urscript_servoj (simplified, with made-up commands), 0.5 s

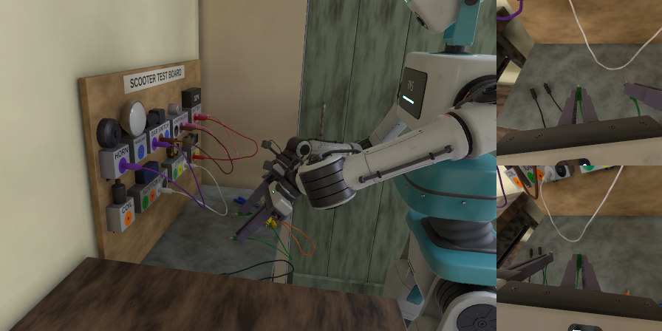R joints 18 29 -34 104 37 -55 31, 541 -94 826, 57 46 -68, 23 -88 -40, 12. L joints 65 10 -101 91 24 -86 106, 526 21 806, 64 14 -76, 22 -98 0, 12. Torso joints 391. Base. Camera 372 908 1320, 15 -93 -33, -98 -17 3
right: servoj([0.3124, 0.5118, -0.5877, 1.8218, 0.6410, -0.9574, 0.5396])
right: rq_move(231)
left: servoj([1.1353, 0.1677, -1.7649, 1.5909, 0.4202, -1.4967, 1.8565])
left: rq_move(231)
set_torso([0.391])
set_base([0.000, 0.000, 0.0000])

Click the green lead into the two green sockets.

right: servoj([0.4815, 0.3956, -0.6725, 2.0767, 0.2833, -1.4109, 0.7911])
right: rq_move(255)
left: servoj([1.2987, 0.4771, -1.7072, 1.9907, 0.4768, -1.5511, 1.7529])
left: rq_move(254)
set_base([0.000, 0.000, 0.0002])
